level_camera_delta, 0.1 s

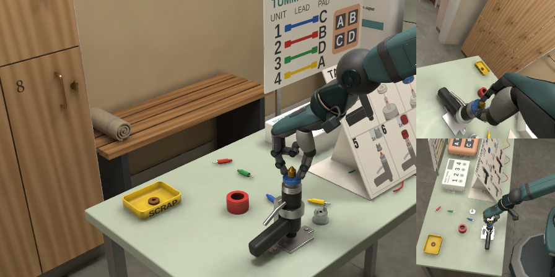R 129 543 960, 0 100 0, -81 0 59, 9, tips 15 29 124, 17 62 126, 6 44 71. Camera 704, -2 44 90, 100 5 0

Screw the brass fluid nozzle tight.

R500500500500500500493t487506500i511495500m500500499
